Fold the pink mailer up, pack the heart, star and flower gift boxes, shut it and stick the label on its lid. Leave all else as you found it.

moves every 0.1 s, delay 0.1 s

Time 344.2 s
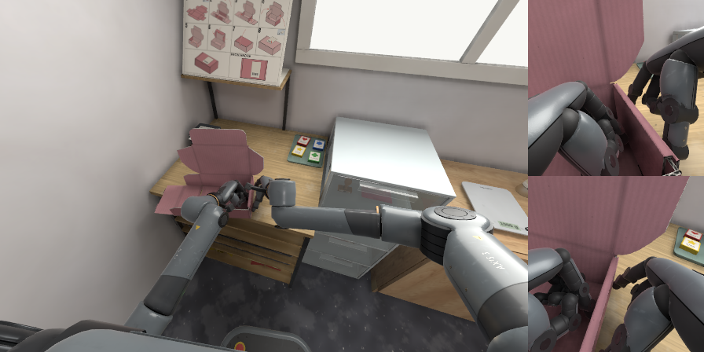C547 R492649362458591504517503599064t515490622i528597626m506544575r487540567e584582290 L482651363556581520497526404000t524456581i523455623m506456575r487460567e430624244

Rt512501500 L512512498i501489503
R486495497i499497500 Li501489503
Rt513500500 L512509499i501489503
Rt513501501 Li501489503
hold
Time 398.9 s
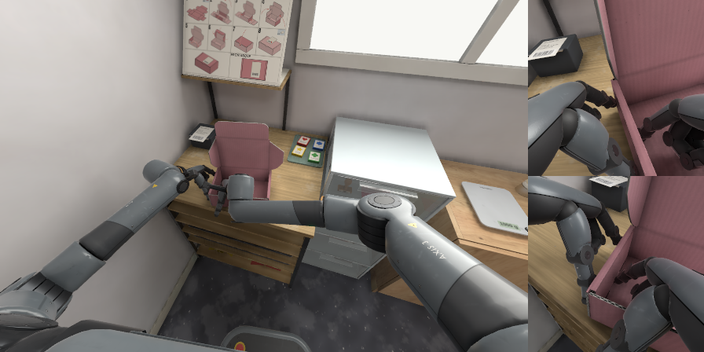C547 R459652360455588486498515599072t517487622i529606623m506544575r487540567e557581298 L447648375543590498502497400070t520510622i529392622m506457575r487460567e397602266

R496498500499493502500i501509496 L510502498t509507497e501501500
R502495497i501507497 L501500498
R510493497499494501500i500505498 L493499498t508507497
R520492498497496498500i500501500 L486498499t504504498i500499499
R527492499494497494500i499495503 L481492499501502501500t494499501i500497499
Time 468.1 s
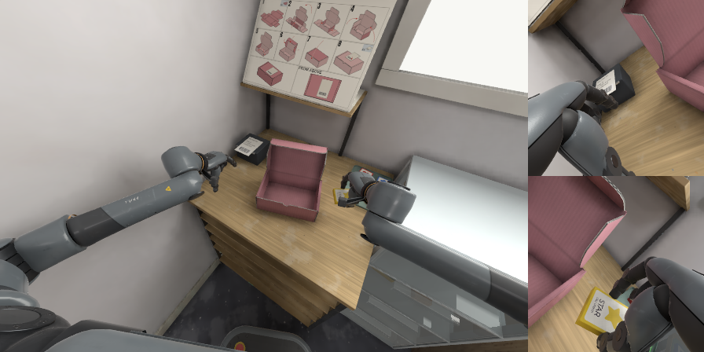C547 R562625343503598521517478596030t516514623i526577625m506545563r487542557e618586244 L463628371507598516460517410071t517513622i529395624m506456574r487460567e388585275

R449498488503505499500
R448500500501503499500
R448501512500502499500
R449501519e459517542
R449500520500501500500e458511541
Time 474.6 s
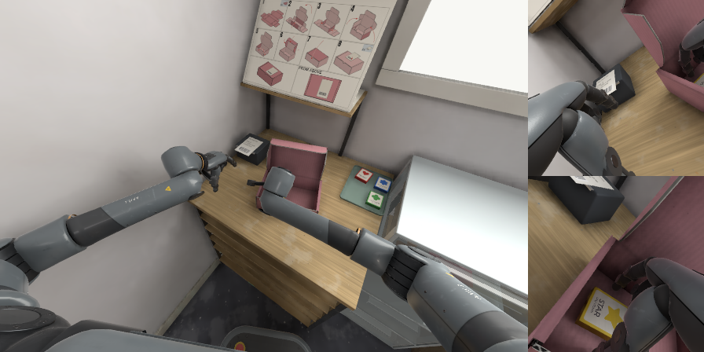C547 R513649367500600501528499596055t517498623i528594625m506544575r487540567e573602280 L463628371507598516460517410071t517513622i529395624m506456574r487460567e388585275

R498460491509500497500
R496461486510500496500e510497499
R495466475511500496500
R499473466510500497500
R513482463507500498500
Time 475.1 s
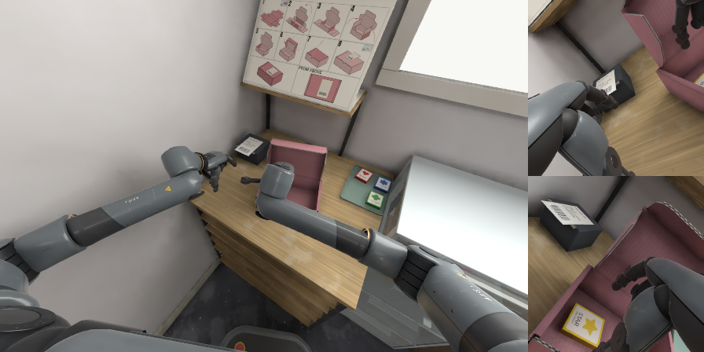C547 R512629359506598520527480594055t517498623i528594625m506544575r487540567e579602277 L463628371507598516460517410071t517513622i529395624m506456574r487460567e388585275

R528490465504499499500e534502475
R541497472501498499500e541497471
R547500478e543493467
R549500481499499500500e543489464
R549500482500498500500e541484461
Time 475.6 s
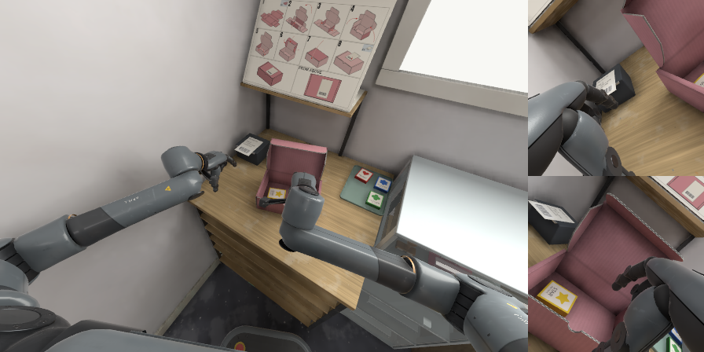C547 R528625344507597525525474593055t517498623i528594625m506544575r487540567e595602264 L463628371507598516460517410071t517513622i529395624m506456574r487460567e387585275

R549501484499498499500e539480460
R549501491498497500500e535474464
R548502505497496500500e529470474
R547503518496496500500e522471485
R546504526496497501500e515475494
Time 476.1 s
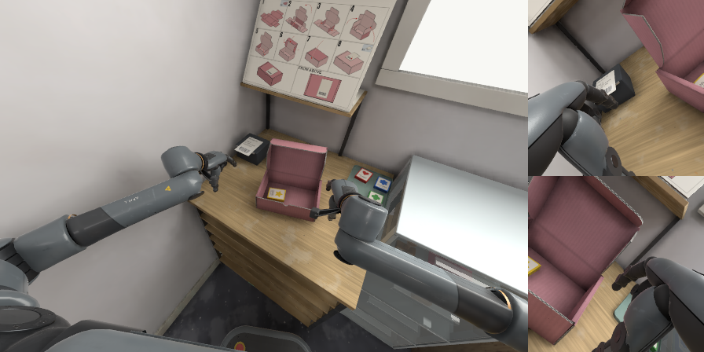C547 R557625341505597523519477595055t517498623i528594625m506544575r487540567e617586244 L463628371507598516460517410071t517513622i529395624m506456574r487460567e387585275

R544504530496500501500e509482502
R541504533497505501500e501492510
R537504536499509500500e495500518
R533504539500514500500
R530504541500517500500
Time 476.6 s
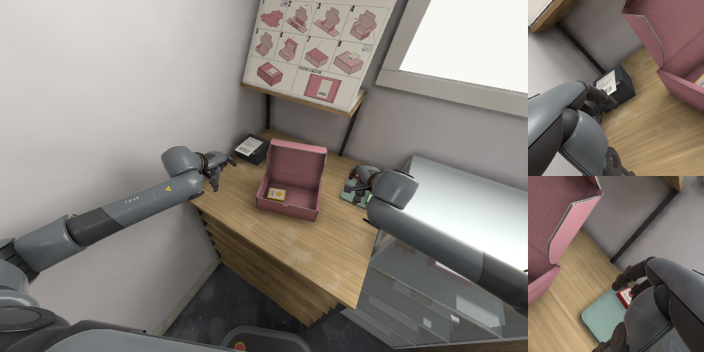C547 R579628358505598517527483595055t517498623i528594625m506544575r487540567e617583251 L463628371507598516460517410071t517513622i529395624m506456574r487460567e388585275

R529504541500519500500
R529504541500519499500
R528504541501519499500
R528506540501518499500e474501537
R527510538500517500500e472497538
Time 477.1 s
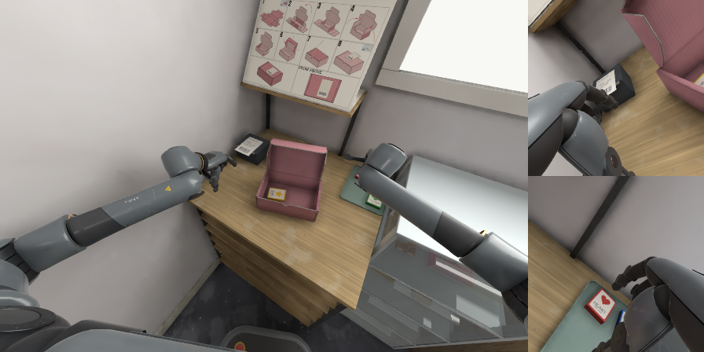C547 R596630380509599513557484580055t517498623i528594625m506544575r487540567e605586270 L463628371507598516460517410071t517513622i529395624m506456574r487460567e388585275

R523517533499513501500
R516527522497508503500
R509528512497503503500
R503516505
hold
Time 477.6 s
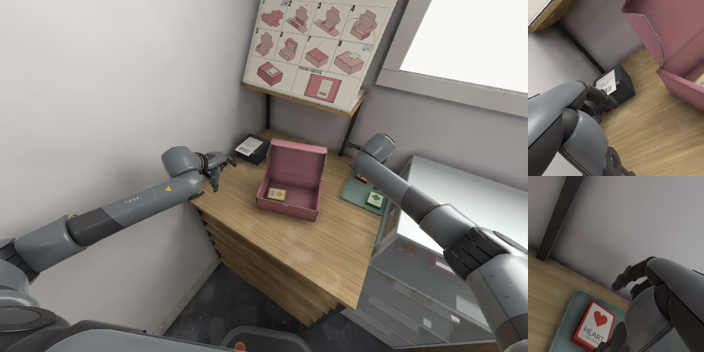C547 R606642393507600507570490571055t517498623i528594625m506544575r487540567e594586281 L463628370507598516460517410071t517513622i529395624m506456574r487460567e388585275

hold
hold
hold
hold
hold
hold
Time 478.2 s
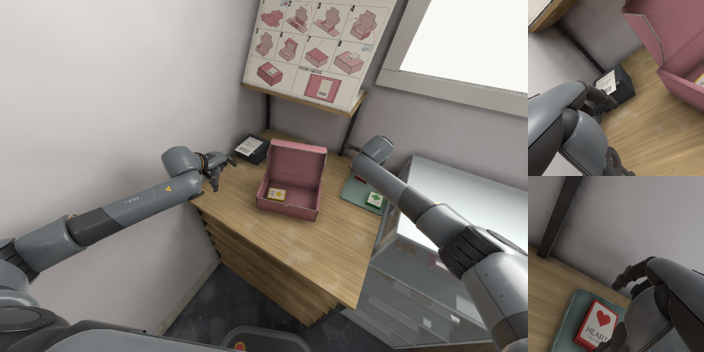C547 R605642393507599508570489571055t517498623i528594625m506544575r487540567e594586281 L463628371507598516460517410071t517513622i529395624m506456574r487460567e388585275

hold
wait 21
R504510500497500502500
R507520500495499504500
R505522500496499504500
R501518500498500503500
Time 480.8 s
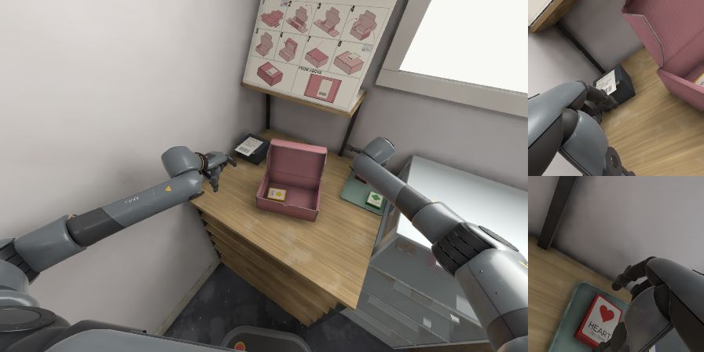C547 R607649393503600503570496572055t517498623i528594625m506544575r487540567e590587284 L463628371507598516460517410071t517513622i529395624m506456574r487460567e388585275

R500509500
R500502500500500500500
hold
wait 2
Rt500503500i500497500
Rt500509500i499492500
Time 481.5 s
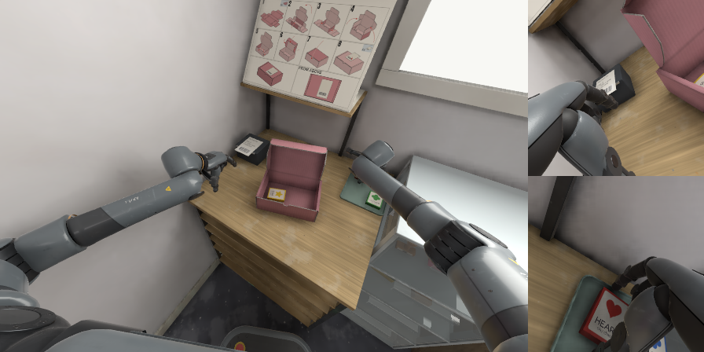C547 R607651393502600502570497572054t517498624i528594625m506544575r487540567e589587284 L463628371507598516460517410071t517513622i529395624m506456574r487460567e388585275

Rt500512500i499488500
Rt500504500i500496500
Rt500507500i500494500m500500498r500500498
Rt500510500i499490500m500500497r500500497
Rm500500497r500500497
Rt501511500i499489500m500500497r500500497
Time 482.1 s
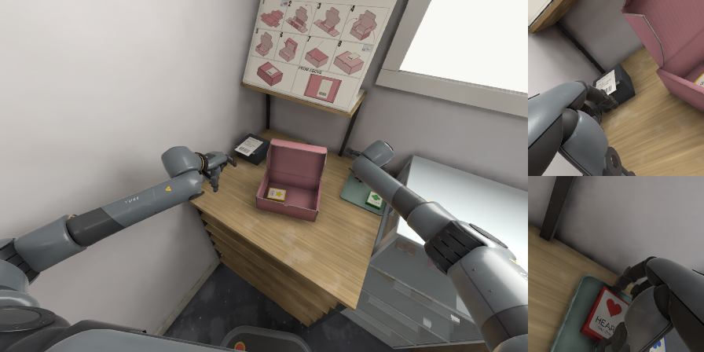C547 R607651393502600502570497572042t516507623i527585625m506544572r487540564e589587284 L463628371507598516460517410071t517513622i529395624m506456574r487460567e388585275

Rt502511500m500500497r500500497
Rm500500497r500500497
Rm500500497r500500497
hold
Ri499490499m500500497r500501497
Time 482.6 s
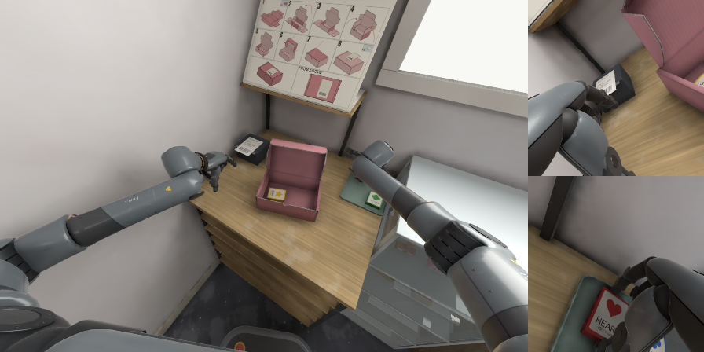C547 R607651393502600502570497571041t516507624i527585625m506544567r487540559e589587284 L463628371507598516460517410071t517513622i529395624m506456574r487460567e388585275

hold
Rm500500497
Rm500501498r500501499
hold
R498488498502500498500
R495470495505499495500
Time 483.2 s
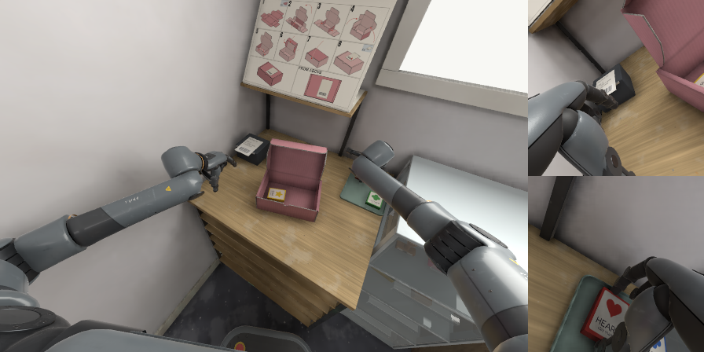C547 R607649392503600503570496571042t516507624i527585625m506545564r487542557e590587283 L463628370507599516460517410071t517513622i529395624m506456574r487460567e388585275

R489464486506496494500e531499476
R480468474505491496500
R473478465503486498500
R469485460502483499500
R467489458501481499500e528496461
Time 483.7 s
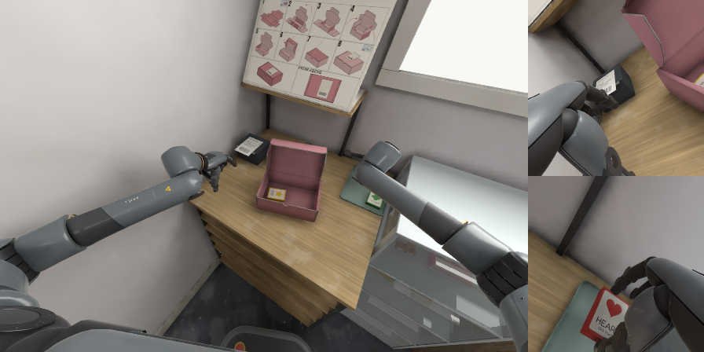C547 R596634379508599513554484582042t516507624i527585625m506545563r487542557e607588265 L463628371507598516460517410071t517513622i529395624m506456574r487460567e388585275

R467490457500481500500e525491464
R467491457499481500500e521490466
R466491457500482500500e518489469
R465491459500484500500
R463492461501487500500t503511500r500501500
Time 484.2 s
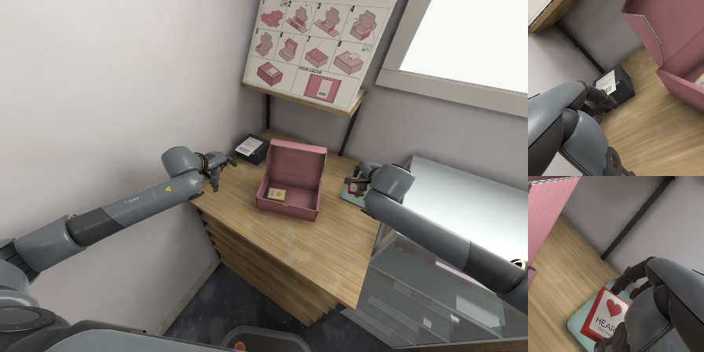C547 R577628356505598517524482595042t516507624i527585625m506545564r487542557e618583248 L463628371507598516460517410071t517513622i529395624m506456574r487460567e388585275

R459493464502492500500
R456495467503498500500
R453496472504502499500e488521504
R451496477504504499500e482526513
R449497490503504500500e473529525
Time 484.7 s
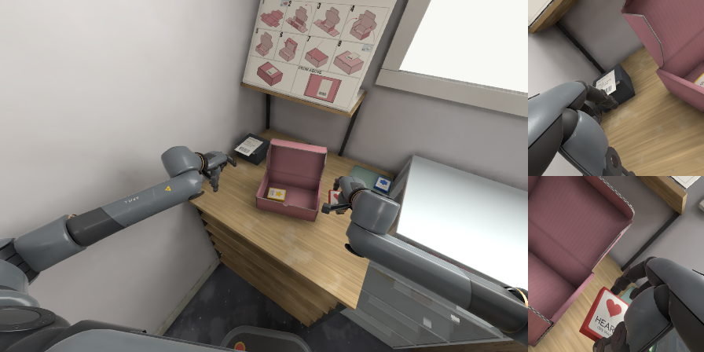C547 R553625340506597524521475595042t517507624i527585625m506545564r486543557e615590246 L463628371507598516460517410071t517513622i529395624m506456574r487460567e388585275

R449499506501504500500e464529537
R449501518500504500500e458524544
R450501523499503500500e455517543
R463500517500502500500e466509530
R483500507
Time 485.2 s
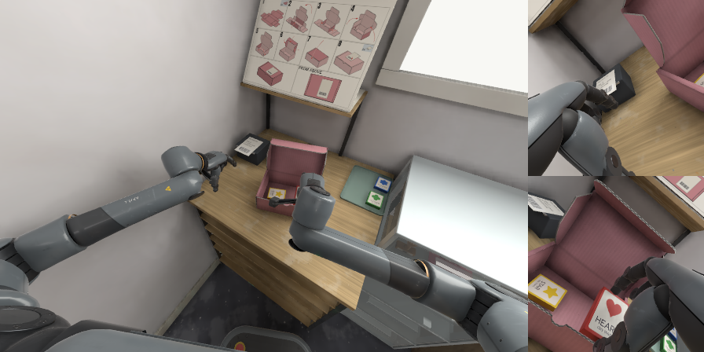C547 R528625347508597525527474593042t518507624i527585625m506545564r486543557e594602265 L463628370507599516460517410071t517513622i529395624m506456574r487460567e388585275

hold
hold
hold
hold
hold
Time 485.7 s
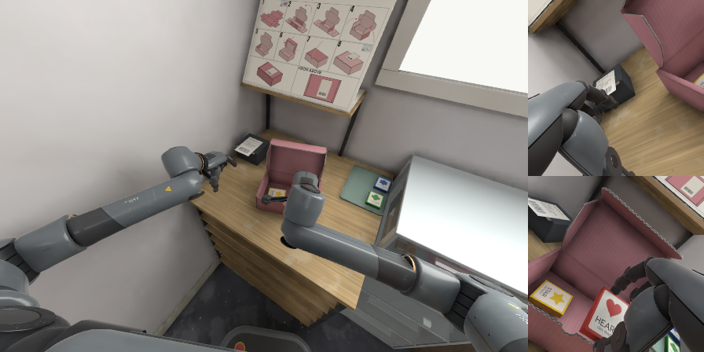C547 R527625347507597525527474593042t518507624i527585625m506545564r486543557e593602266 L463628371507598516460517410071t517513622i529395624m506456574r487460567e388585275

hold
hold
Rt500512500
hold
hold
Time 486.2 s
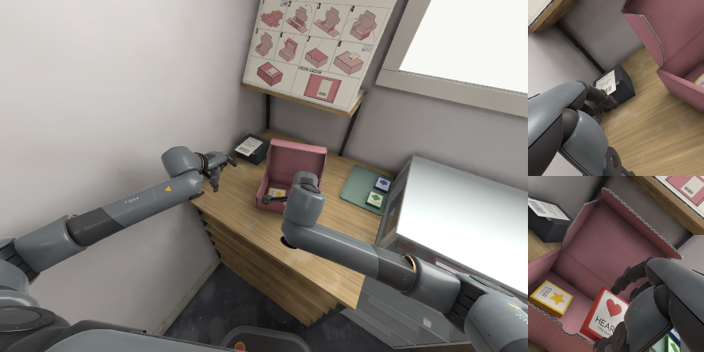C547 R527625347507597525527474593042t516507624i527585625m506545564r486543557e594602266 L463628371507598516460517410071t517513622i529395624m506456574r487460567e388585275

hold
R504506515497500501500
R507513529494500502500
R507520531492500502500t503511500
R506525527491500503500
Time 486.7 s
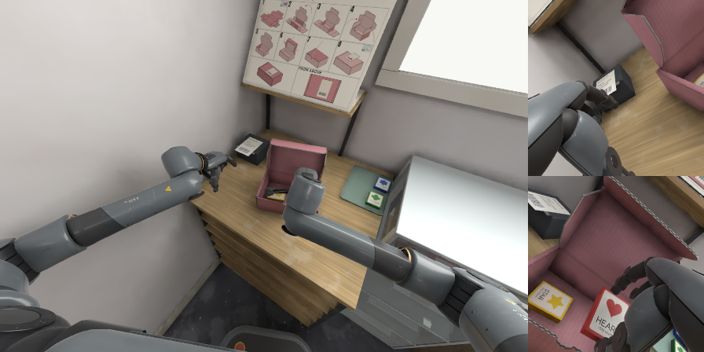C547 R529631356505598517527482594041t516507624i527585625m506545564r486543557e591601269 L463628371507598516460517410071t517513622i529395624m506456574r487460567e388585275

R504530518490500503500
R504533511490500503500e493500507
R502531507492500502500
R502526504495500502500
R501521502
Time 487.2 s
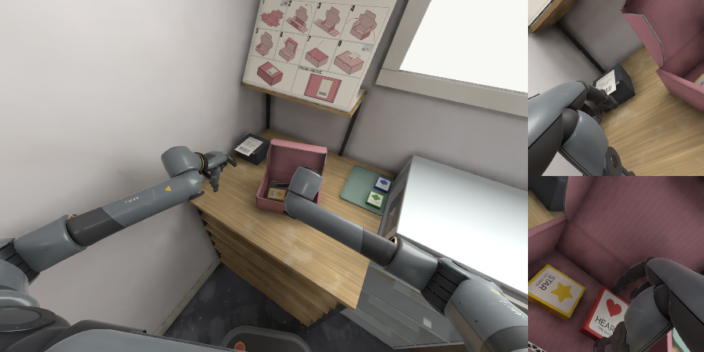C547 R530647362501600501528499596042t517507624i527585625m506545563r486543557e587601272 L463628371507598516460517410071t517513622i529395624m506456574r487460567e388585275

R500517500499500501500
R500509500
R500503500
hold
hold
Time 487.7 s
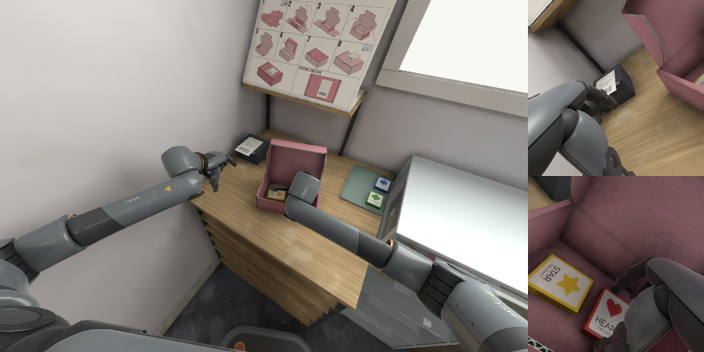C547 R530651362500600501528499596042t517507624i527585625m506545563r486543557e586603272 L463628371507598516460517410071t517513622i529395624m506456574r487460567e388585275

hold
hold
hold
R500500500500500500500
hold
hold
hold
R500500500
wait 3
Rt500510500i499491500
Rt500504500i499496500
Rt501500500i500501500
Rt501499500
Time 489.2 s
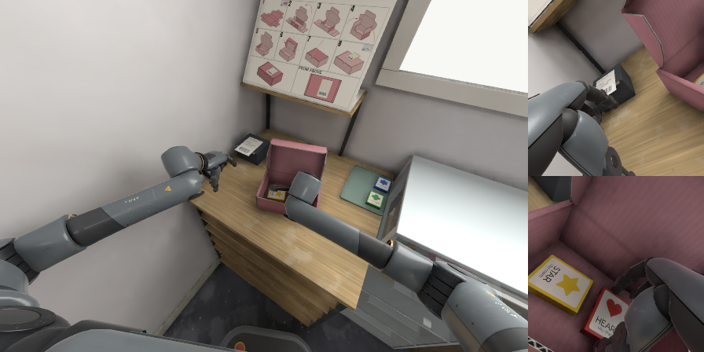C547 R530651362500600501528499596043t517506624i527586625m506545563r486543557e586603272 L463628371507598516460517410071t517513622i529395624m506456574r487460567e388585275

Rt500498500i500501500
Rt500498500i500502500
Rt500496500i500504500
Rt500493500i501508500m500499505r500498504
Rt500495500m500500506r500499505
Ri500503500m500500506r500499505
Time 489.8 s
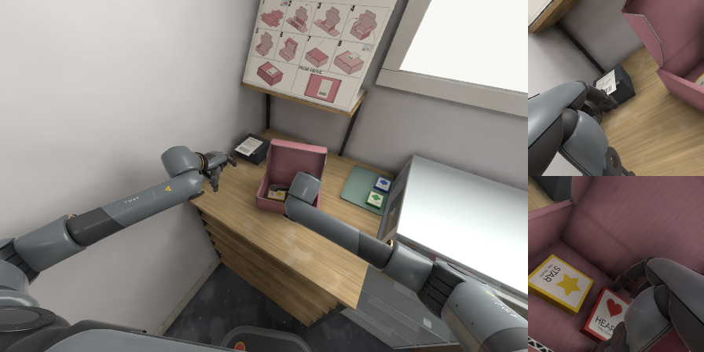C547 R530651362500600501528499596054t517498624i528594625m506544568r487542560e586603272 L463628371507598516460517410071t517513622i529395624m506456574r487460567e388585275

Rm500500506r500499505
Rr500499505
Rm500499504
hold
R500499500
R500487498501500499500
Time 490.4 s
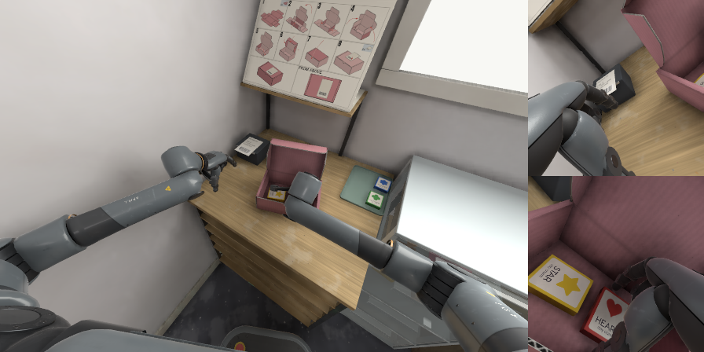C547 R530651362500600501528499596054t517498624i528595625m506543575r487541566e586603272 L463628371507598516460517410071t517513622i529395624m506456574r487460567e388585275

R499470496504500498500
R498459493508500497500
R497457489511501497500
R496462478512500497500e512498492
R496469464511500496500e515500486
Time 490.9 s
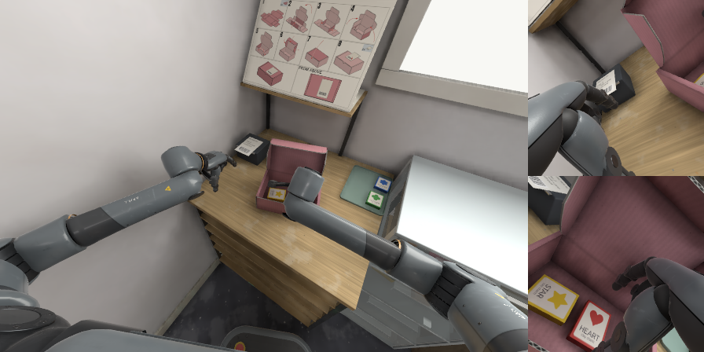C547 R530633359504599514528485595054t517498624i528594625m506543575r487541566e591601269 L463628371507598516460517410071t517513622i529395624m506456574r487460567e388585275

R508480459508499497500e522500476
R526489462504498499500e532496466
R541495469502497499500e539488460
R548499476500497499500e541479457
R550501490498496500500e537472462
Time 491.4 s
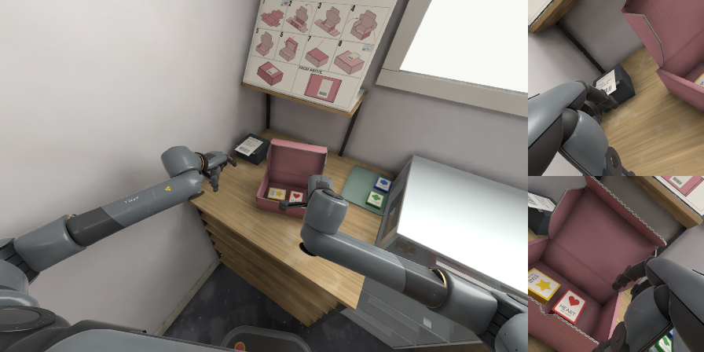C547 R542624340506596526524474593054t517498624i528594625m506543575r487541566e609596251 L463628371507598516460517410071t517513622i529395624m506456574r487460567e388584275

R550503506496495501500e530469472
R549504518495496501500e522471484
R548504525495497500500e516474494
R547504528496500499500e510481502
R547504529497504498500e504488508
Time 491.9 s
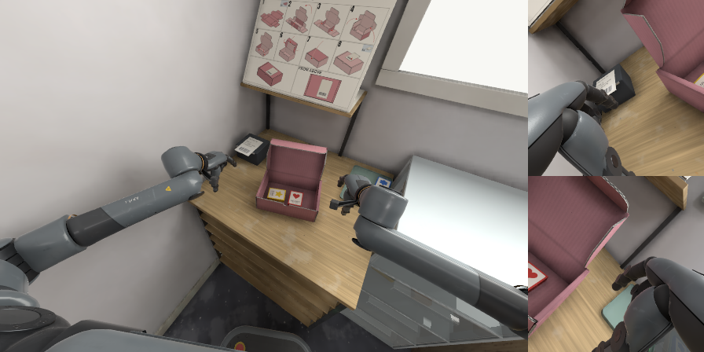C547 R568627347504598518517481597054t517498624i528594625m506543575r487541566e620582244 L463628371507598516460517410071t517513622i529395624m506456574r487460567e388585275

R546504528497509496500e499495513
R545503529497513494500e495500518
R545504529498515493500e492503522
R544504529498515493500
R544504529498516493500
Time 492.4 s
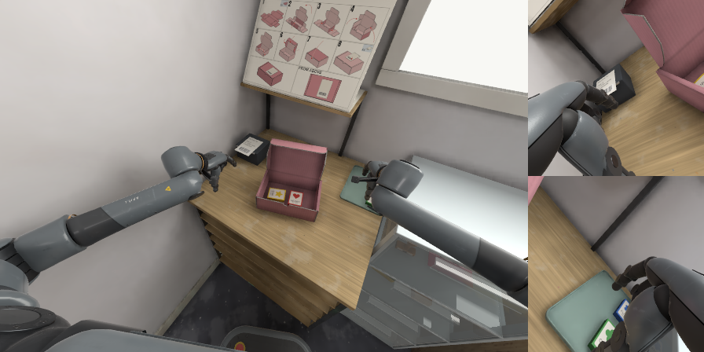C547 R594629362516598511535484592054t517498624i528594625m506543575r487541566e617582254 L463628371507598516460517410071t517513622i529395624m506456574r487460567e388585275

R544504529498516493500
R543507528497515494500
R541512527496514494500
R530521522496509497500
R517530516496504500500
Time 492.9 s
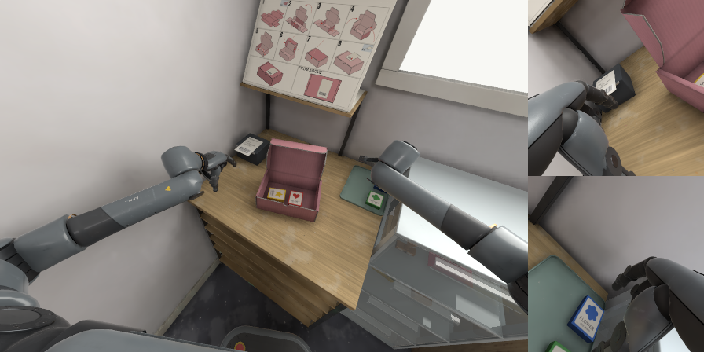C547 R617633377527596498557486581054t517498624i528594625m506543575r487541566e607583270 L463628371507598516460517410071t517513622i529395624m506456574r487460567e388585275

R508525509497502501500
R502511503
hold
hold
hold
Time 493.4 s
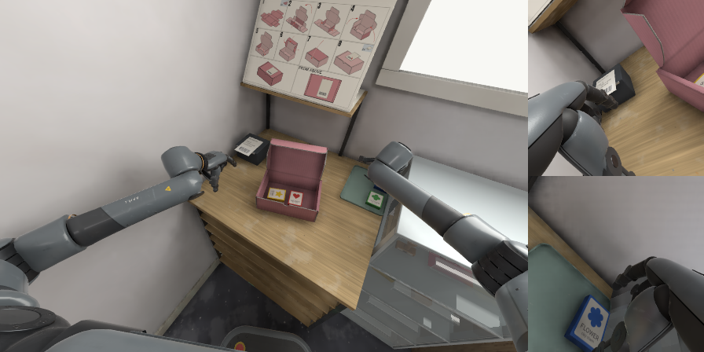C547 R621641380526596494559489580054t517498624i528594625m506543575r487541566e603585274 L463628371507598516460517410071t517513622i529395624m506456574r487460567e388585275

hold
hold
hold
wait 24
R502510501497499502500
R503520502495499504500
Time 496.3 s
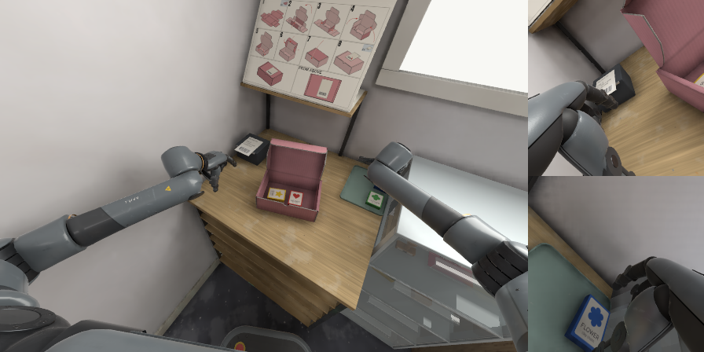C547 R621642380525597494559490580054t517498624i528594625m506543575r487541566e602585274 L463628371507598516460517410071t517513622i529395624m506456574r487460567e388585275

R502522502495500503500
R501517501497500502500
R500509500e498499503
hold
hold
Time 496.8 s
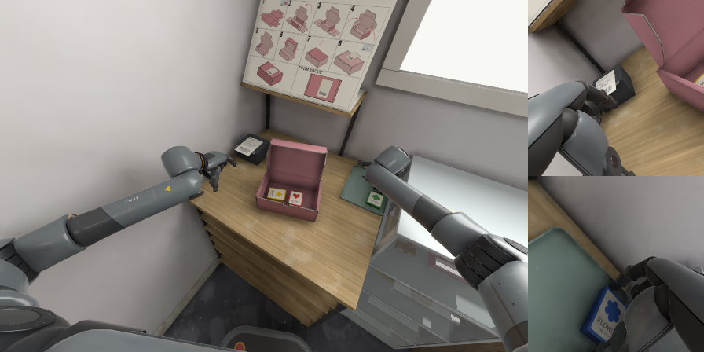C547 R621651380521597487559498581054t517498624i528594625m506543575r487541566e599586277 L463628371507598516460517410071t517513622i529395624m506456574r487460567e388585275

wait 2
Ri500499500
Rt500506500i499493500
Rt500511500i499488500
Rt500511500
Rt500503500i500496500m500500499
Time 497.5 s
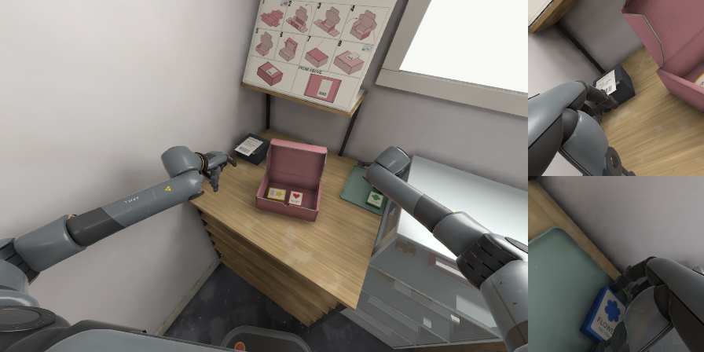C547 R621651380521597488559497581043t517505624i527586625m506543575r487541566e599586277 L463628371507598516460517410071t517513622i529395624m506456574r487460567e388585275

Rt500505500i499494500m500500497r500500498
Rt500509500i499490500r500500497
Rt501509500m500500497
Rt501511500i499489500m500500497r500500497
Rt502512500m500500497r500500497
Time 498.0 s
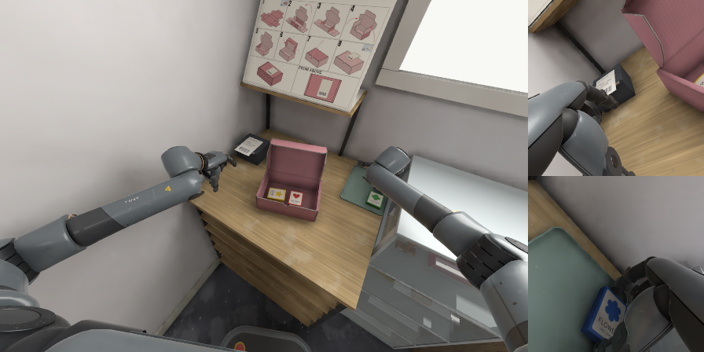C547 R621651380521597488559497581041t516506624i527584625m506544571r487541563e599586277 L463628371507598516460517410071t517513622i529395624m506456574r487460567e388585275

Rm500500497
Ri499490499m500500497r500500497
hold
Rt502511500m500500497r500501497
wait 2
Rm500501498r500501499
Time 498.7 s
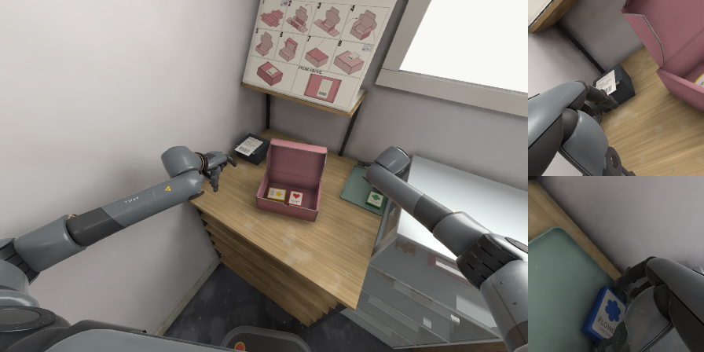C547 R621651380521597488559497581041t516506624i527584625m506544565r487542557e599586277 L463628371507598516460517410071t517513622i529395624m506456574r487460567e388585275

R500499500
R498485498503500498500
R494467495506499495500
R483463487507496495500
R471470479505492497500
R462480474503489498500
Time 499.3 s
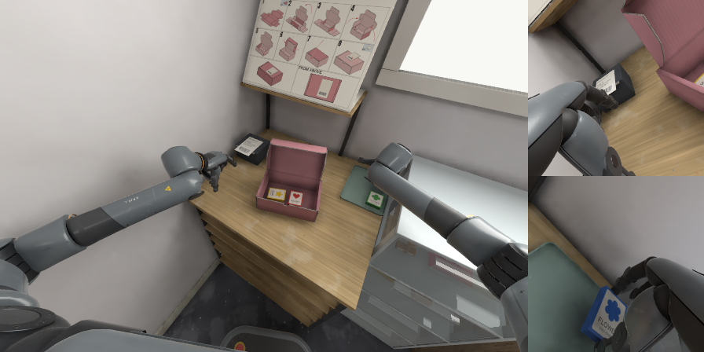C547 R616638377527596497555487582042t516506624i527584625m506545563r486543557e608584267 L463628371507598516460517410071t517513622i529395624m506456574r487460567e388585275

R456487472501487499500e517497475
R454490472500487500500e514496479
R454491471500487500500e511497481
R454491470500487500500e509498483
R454491471500486500500e507498486
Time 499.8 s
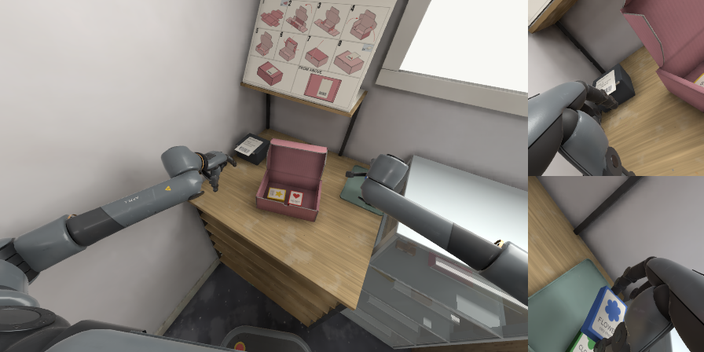C547 R593631362528596507534483593042t516506624i527584625m506545563r486543557e616583256 L463628371507598516460517410071t517513622i529395624m506456574r487460567e388585275

R453492471500488500500e505500489
R454492471501490501500
R453493471503493503500
R453494471504497504500
R453495472504501505500
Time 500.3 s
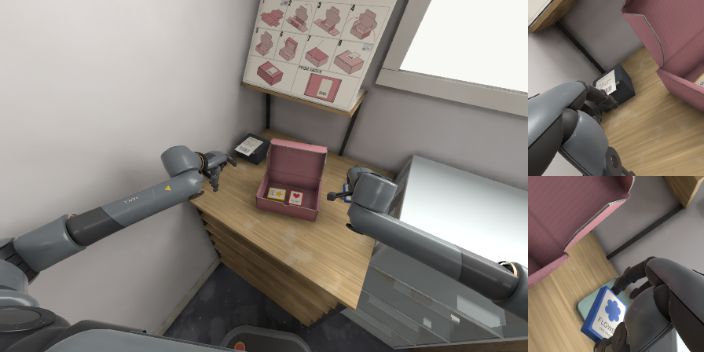C547 R567626347524596516517480596042t516506624i527584625m506545563r486543557e616586251 L463628371507598516460517410071t517513622i529395624m506456574r487460567e388585275

R453496475505503505500e485520505
R451498486504503504500e477522517
R449499500502503503500e467524529
R448500512501503501500e459521538
R449500520500502500500e456515539
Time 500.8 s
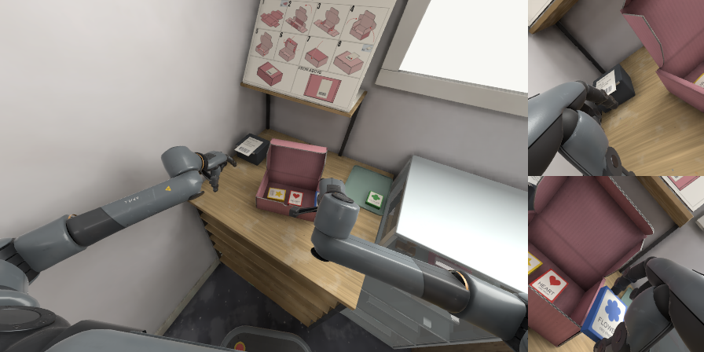C547 R540625340518596522524474594042t516506624i527584625m506545563r486543557e600598262 L463628371507598516460517410071t517513622i529395624m506456574r487460567e387585275

R450500522500502500500t503511500e454510537
R452501521500502501500e455505533
R467500514
R487499505500500500500
hold
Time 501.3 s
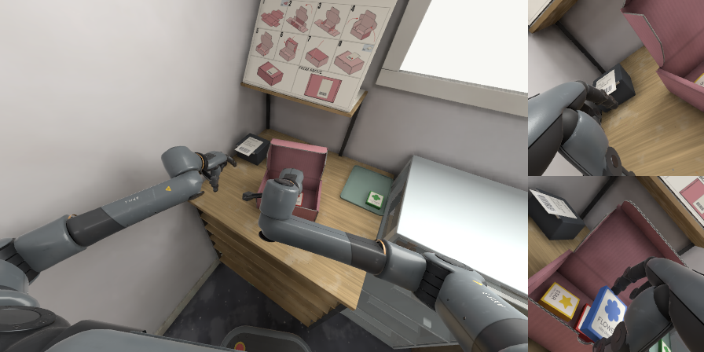C547 R518625350519596521527474593042t518506624i527584625m506545563r486543557e582601276 L463628370507598516460517410071t517513622i529395624m506456574r487460567e388585275

hold
hold
hold
hold
hold
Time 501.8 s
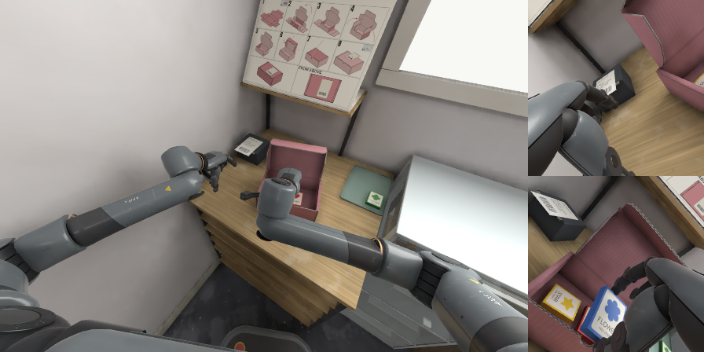C547 R518625350519596521527474593042t518506624i527584625m506545563r486543557e582601276 L463628371507598516460517410071t517513622i529395624m506456574r487460567e388585275

hold
hold
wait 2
R501501503t500512500
R504507517497501501500
R506515532493501502500
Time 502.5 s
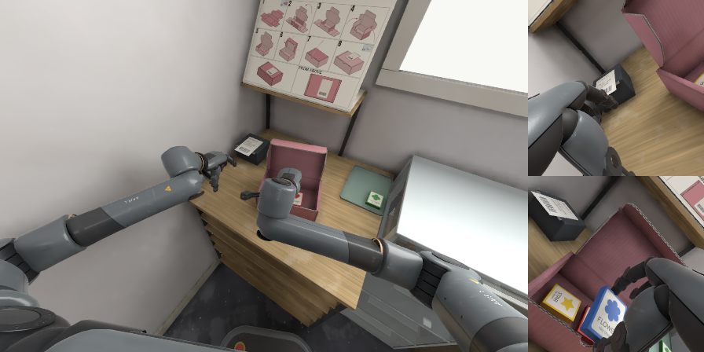C547 R519625351519596521527475593042t517506624i527584625m506545563r486543557e582601277 L463628371507598516460517410071t517513622i529395624m506456574r487460567e388585275

R507524534489500503500
R506531527488500504500
R504533517489500504500e492498506
R503531510491500504500
R502527505494500502500t503511500
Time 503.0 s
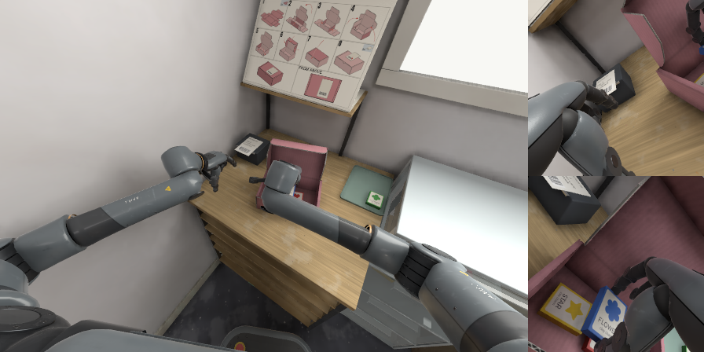C547 R521640364513599501529496596042t516506624i527584625m506545563r486543557e576599281 L463628371507598516460517410071t517513622i529395624m506456574r487460567e388585275

R501521501497500501500
R500511500
hold
hold
hold
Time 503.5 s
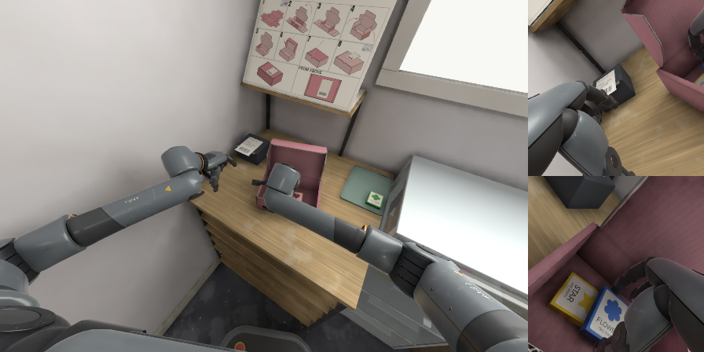C547 R521647365512599497529500596042t517506624i527584625m506545563r486543557e575601280 L463628371507598516460517410071t517513622i529395624m506456574r487460567e388585275

R500502500
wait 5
R500500500
hold
hold
hold
hold
R500500500
hold
hold
hold
Rt501507500i500494500
Rt500502500i500498500
Rt500499500i500501500
Rt500499500i500501500
Rt500498500i500502500
Rt500498500i500502500
Rt500494500i500507500m500499503r500499502
Rt500495500m500500506r500499505
